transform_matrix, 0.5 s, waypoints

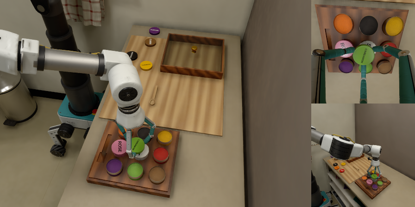R 495 -521 100, 2 -1 -100, 89 -46 3, 52, tips 0 -31 197, 29 17 198, -28 18 198. Base. Camera 650 -950 870, -12 62 -78, 98 19 -1
matrix: 0.461 0.887 0.024 0.495 0.888 -0.460 -0.011 -0.521 0.002 0.026 -1.000 0.100; gripper: 0.052; thumb: 0.000 -0.031 0.197; index: 0.029 0.017 0.198; middle: -0.028 0.018 0.198
base: 0.000 0.000 0.000

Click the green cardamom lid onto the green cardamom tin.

matrix: 0.499 0.866 0.030 0.509 0.867 -0.499 -0.019 -0.592 -0.002 0.036 -0.999 0.085; gripper: 0.038; thumb: 0.000 0.013 0.180; index: -0.033 -0.016 0.164; middle: 0.032 -0.016 0.165
